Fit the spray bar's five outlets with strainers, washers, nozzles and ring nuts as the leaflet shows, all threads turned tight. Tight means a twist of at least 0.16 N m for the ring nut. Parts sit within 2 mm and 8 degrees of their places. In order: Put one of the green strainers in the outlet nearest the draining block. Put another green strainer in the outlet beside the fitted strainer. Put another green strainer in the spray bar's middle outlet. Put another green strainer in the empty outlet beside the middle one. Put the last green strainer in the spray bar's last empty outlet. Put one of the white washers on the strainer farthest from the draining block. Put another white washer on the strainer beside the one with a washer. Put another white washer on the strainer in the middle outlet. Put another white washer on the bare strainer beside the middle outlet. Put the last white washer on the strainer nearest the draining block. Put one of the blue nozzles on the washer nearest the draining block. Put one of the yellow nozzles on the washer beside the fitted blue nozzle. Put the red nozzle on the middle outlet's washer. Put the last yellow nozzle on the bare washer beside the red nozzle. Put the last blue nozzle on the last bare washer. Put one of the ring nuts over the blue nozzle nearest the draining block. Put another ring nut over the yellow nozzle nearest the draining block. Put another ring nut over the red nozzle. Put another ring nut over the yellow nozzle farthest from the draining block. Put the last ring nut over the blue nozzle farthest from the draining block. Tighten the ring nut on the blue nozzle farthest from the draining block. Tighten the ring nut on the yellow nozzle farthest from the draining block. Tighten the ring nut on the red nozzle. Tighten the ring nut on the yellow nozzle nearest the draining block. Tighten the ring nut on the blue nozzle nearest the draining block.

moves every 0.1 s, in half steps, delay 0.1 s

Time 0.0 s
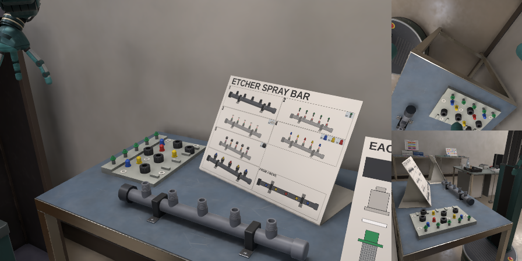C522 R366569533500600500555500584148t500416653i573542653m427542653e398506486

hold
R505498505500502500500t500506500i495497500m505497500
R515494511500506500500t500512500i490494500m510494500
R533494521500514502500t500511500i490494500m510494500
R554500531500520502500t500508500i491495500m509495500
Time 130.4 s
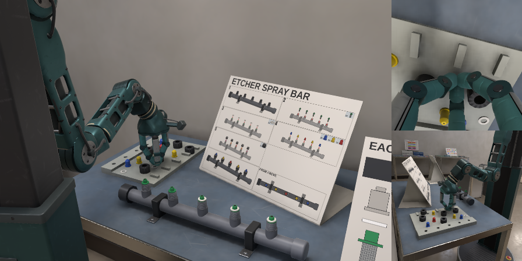C522 R463632519500600501425500434000t500493653i507504653m494504654e427590447

R500480500
hold
Rt500505497i494497497m507496496
Rm506497496
R500498500t500505497i495497497
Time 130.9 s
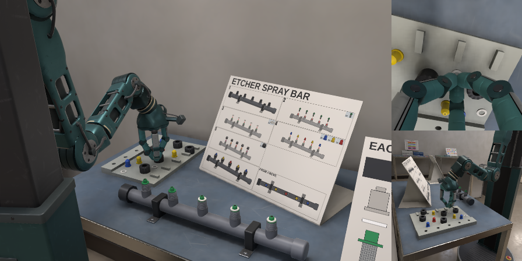C522 R463629519500600501425500434000t500493653i507504653m494504654e427590448

R498490500t500501498i498499498m503499497
R496484501498500500500t500495499i503502499m497502499
R493490504495500505500t500492499i506504499m493504499
R489504507493500508500t500493500m493504500
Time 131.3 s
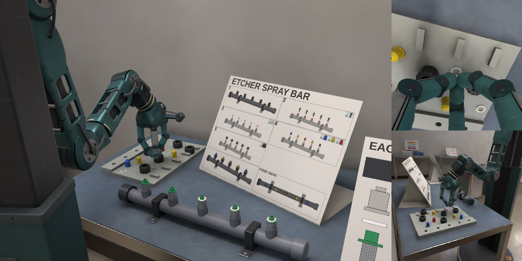C522 R462627519499600500425500434001t500491652i508505652m493504653e427590449

R491514504495502505500
R496514501i502501501
R500508500m500500501
Rm501500500
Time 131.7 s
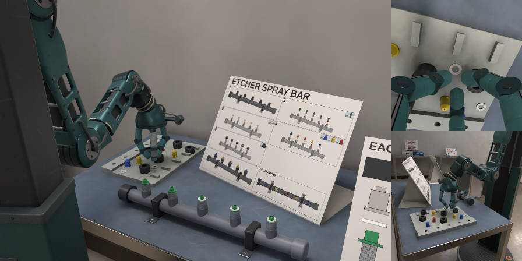C522 R460629520496600497425495434015t500484652i513508652m486508653e428589451

R500500500
hold
R500502500
R498514500
R498528498
R498530498
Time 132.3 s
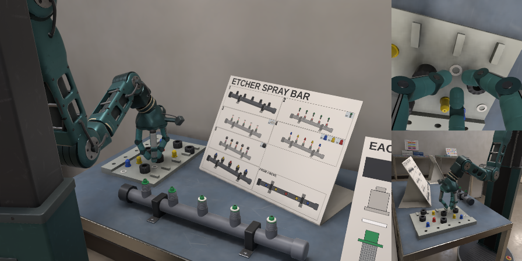C522 R460630520496600497425495434015t500484652i514508653m487508653e428590450

R500524500
R500518500
R500512500
R500506500
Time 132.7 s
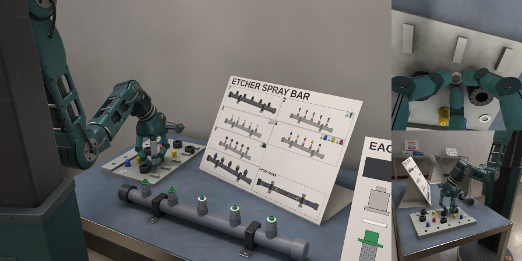C522 R460635520496600497425495434015t500484652i514508653m487508653e427590449

hold
hold
Rt500503501i495497500m505497500
hold
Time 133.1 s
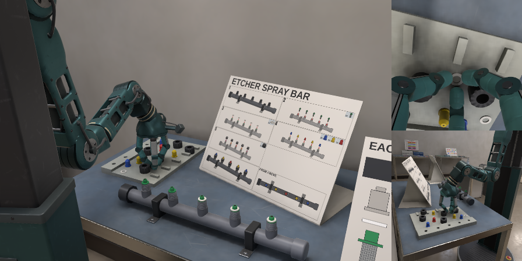C522 R460636520496600497425495434014t500485652i514508653m487508653e427590449

Rt500504501i495497500m505497500
Rt500505500i494497500m505497500
Rt500506499i499499499m501499499
Rt500507499
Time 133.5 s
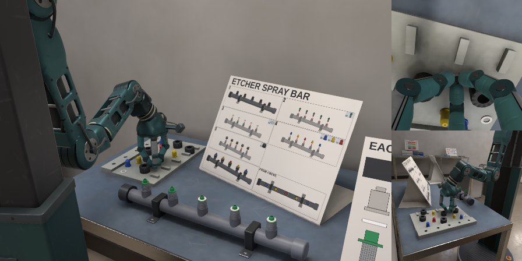C522 R461635520497600498425496434005t500489653i509505654m491505654e427590449

R498506498t500502499i495497498m505497498
R498502498t500504498i491495496m509495496
R497496497t500505497i489494495m510494495
R498486498t500505497
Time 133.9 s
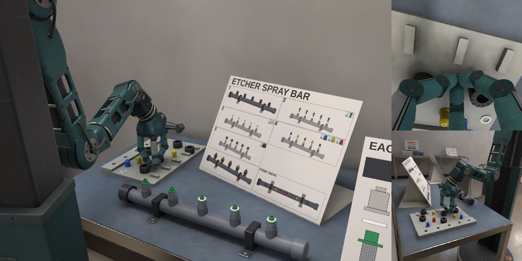C522 R460635520496600497425495434003t500492653i509505654m491505654e427590449

R500476500
R500470500
R500474500
hold
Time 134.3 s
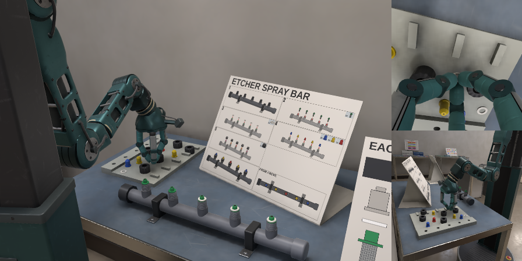C522 R460631519496600497425495434003t500491652i509505654m491505654e428590450

hold
R500500500
hold
R501494496
R504486489500504500500
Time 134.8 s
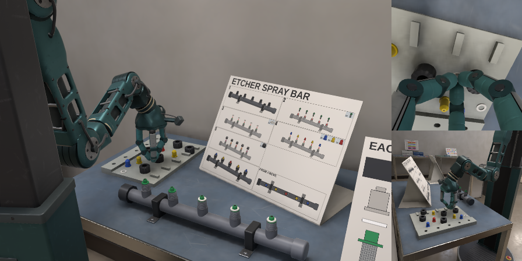C522 R460630519496600497425495434003t500492652i509505654m491505654e428590450

R508478472500510500500
R513472450500518500500
R520466426500530498500
R526462406500540498500
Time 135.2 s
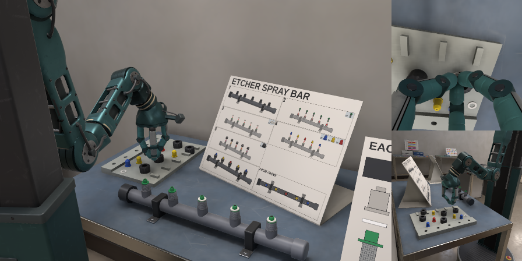C522 R463624512496600498418495442003t500492652i509505654m491505654e427590447

R529462391500548498500
R533462380500556498500
R534464376500562498500
R535464373497568497500
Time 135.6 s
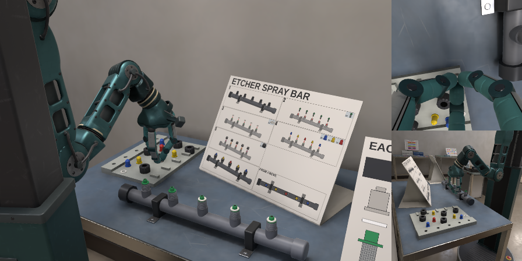C522 R469616488497600501403497477003t500492652i509505654m491505654e424591437

R532468378497568497500
R529474391498566498500
R527480408496558499500
R523488427496546499500
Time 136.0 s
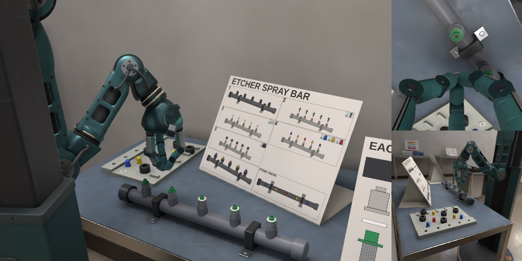C522 R476609463499600502403498525003t500492652i509505654m491505654e421591432

R515496449496532499500
R508506472498518498500
R504510489498508498500
hold
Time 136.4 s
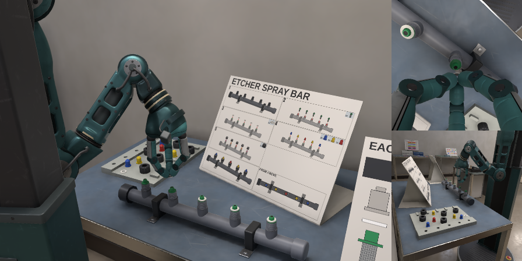C522 R479609454499600501410499544003t500492652i509505654m491505654e420591432

hold
R500500500
hold
R500508500
R502522502
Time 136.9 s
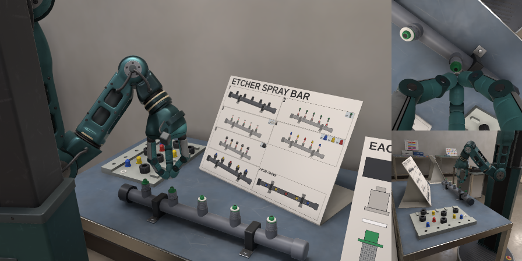C522 R479610454500600500411500545003t500492652i509505654m491505654e420591432

R502528502
R502524500
R500518500
R500512500
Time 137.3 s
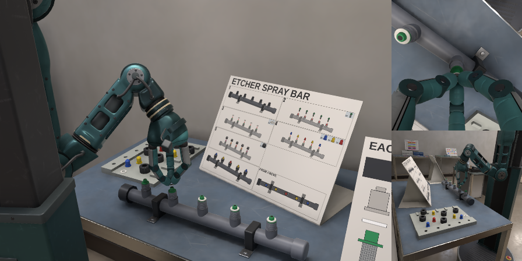C522 R480615454500600500411500545003t500492652i509505654m491505654e418591431

R500508500
R500508500
R500506500
hold
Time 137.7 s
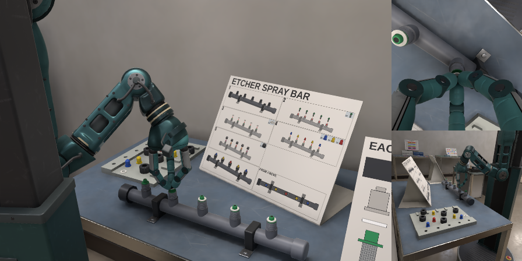C522 R480617454500600500411500545003t500492652i509505654m491505654e416591430

hold
R500500500500502500500
R500500500500504500500t500502498i493496496m507496496
R500500500500506500500t500498500i499499498m501499498
